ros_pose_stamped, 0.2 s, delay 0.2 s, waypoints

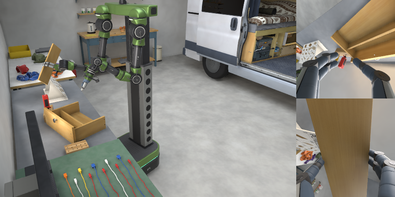R 517 -503 381, 37 -93 -6, 67 22 71, 103, tips 0 -60 145, 12 60 146, -12 60 147. L 483 6 324, 21 -54 -82, 71 66 -25, 35, tips 0 27 145, 12 -26 146, -12 -26 146. Base. Camera 1326 1597 1045, -63 -64 -43, -71 70 -1
right_pose: {position: {x: 0.5169, y: -0.5033, z: 0.3806}, orientation: {x: 0.608, y: 0.400, z: -0.138, w: 0.672}}
right_gripper: {position: 0.1026}
right_thumb: {thumb_x: 0.0000, thumb_y: -0.0596, thumb_z: 0.1450}
right_index: {index_x: 0.0115, index_y: 0.0601, index_z: 0.1464}
right_middle: {middle_x: -0.0115, middle_y: 0.0601, middle_z: 0.1467}
left_pose: {position: {x: 0.4833, y: 0.0063, z: 0.3243}, orientation: {x: 0.348, y: 0.888, z: -0.223, w: 0.203}}
left_gripper: {position: 0.0351}
left_thumb: {thumb_x: 0.0000, thumb_y: 0.0265, thumb_z: 0.1450}
left_index: {index_x: 0.0115, index_y: -0.0256, index_z: 0.1463}
left_middle: {middle_x: -0.0115, middle_y: -0.0258, middle_z: 0.1462}
base: {forward: 0.0000, left: 0.0000, turn_left: 0.000}

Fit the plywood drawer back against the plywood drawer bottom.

right_pose: {position: {x: 0.5187, y: -0.4938, z: 0.3789}, orientation: {x: 0.555, y: 0.457, z: -0.163, w: 0.676}}
right_gripper: {position: 0.0878}
right_thumb: {thumb_x: 0.0000, thumb_y: -0.0045, thumb_z: 0.1355}
right_index: {index_x: 0.0115, index_y: 0.0145, index_z: 0.1425}
right_middle: {middle_x: -0.0115, middle_y: 0.0151, middle_z: 0.1427}
left_pose: {position: {x: 0.4657, y: 0.0060, z: 0.3218}, orientation: {x: 0.465, y: 0.858, z: -0.160, w: 0.148}}
left_gripper: {position: 0.0361}
left_thumb: {thumb_x: 0.0000, thumb_y: 0.0271, thumb_z: 0.1450}
left_index: {index_x: 0.0115, index_y: -0.0257, index_z: 0.1462}
left_middle: {middle_x: -0.0115, middle_y: -0.0259, middle_z: 0.1461}
base: {forward: 0.0002, left: -0.0001, turn_left: 0.000}
